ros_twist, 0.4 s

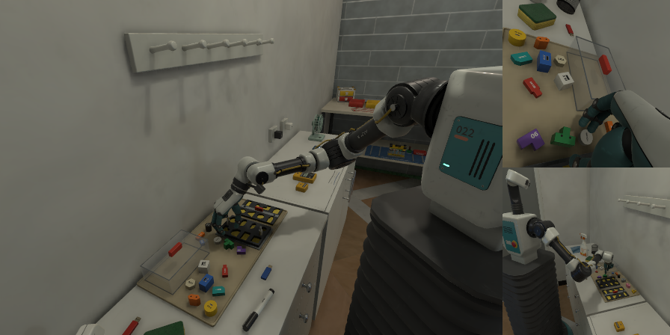R 423 -436 899, -2 4 -100, 98 18 -1, 38, tips 15 20 124, 24 73 125, 6 73 125, -10 40 66, -21 39 60. Base. Camera 545 267 1487, -26 -86 -45, -95 30 -3

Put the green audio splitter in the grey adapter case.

twist: {linear: {x: 0.019, y: 0.028, z: -0.045}, angular: {x: -0.07, y: -0.07, z: 0.85}}
gripper: {position: 0.038}
thumb: {thumb_x: 0.000, thumb_y: 0.000, thumb_z: 0.000}
index: {index_x: 0.000, index_y: 0.000, index_z: 0.000}
middle: {middle_x: 0.000, middle_y: 0.000, middle_z: 0.000}
ring: {ring_x: 0.000, ring_y: 0.000, ring_z: 0.000}
little: {little_x: 0.000, little_y: 0.000, little_z: 0.000}
cmd_vel: {linear: {x: 0.000, y: 0.000}, angular: {z: 0.000}}
